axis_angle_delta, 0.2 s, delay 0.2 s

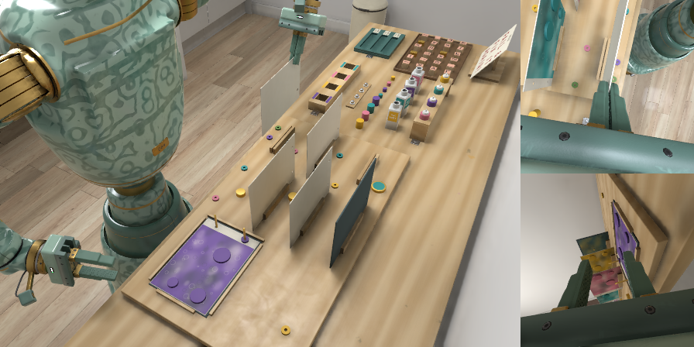R 279 -317 83, 89 42 -17, -15 -9 -98, 40. L 348 348 246, 0 -42 -91, -100 0 0, 1. Base. Camera 820 -576 813, -39 61 -69, 86 52 -3

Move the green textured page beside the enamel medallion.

right position: 0.0 0.0 0.0
left position: 1.9 -0.1 8.8; rotation: -0.62 0.72 -0.31 0.3
base: 0.0 0.0 0.0
